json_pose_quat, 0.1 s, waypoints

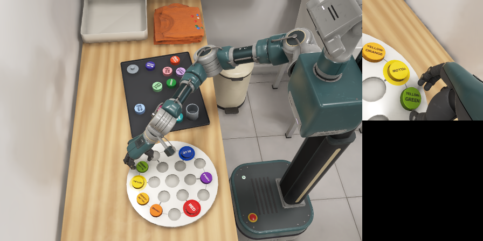R 629 14 49, 1 0 -100, 95 30 1, 48, tips 15 15 124, 24 79 126, 6 77 125, -10 42 59, -22 41 53. Base. Camera 532 599 1232, -5 -54 -84, -99 11 -1
{"arm": {"position": [0.629, 0.014, 0.049], "rotation": [0.003, 0.592, 0.806, 0.001], "gripper": 0.048, "thumb": [0.015, 0.015, 0.124], "index": [0.024, 0.079, 0.126], "middle": [0.006, 0.077, 0.125], "ring": [-0.010, 0.042, 0.059], "little": [-0.022, 0.041, 0.053]}, "base": [0.000, 0.000, 0.000]}

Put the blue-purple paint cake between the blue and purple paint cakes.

{"arm": {"position": [0.626, -0.005, 0.062], "rotation": [0.002, 0.592, 0.806, -0.001], "thumb": [0.015, 0.014, 0.124], "middle": [0.006, 0.078, 0.125], "ring": [-0.009, 0.039, 0.061], "little": [-0.021, 0.040, 0.058]}, "base": [-0.001, 0.000, -0.001]}
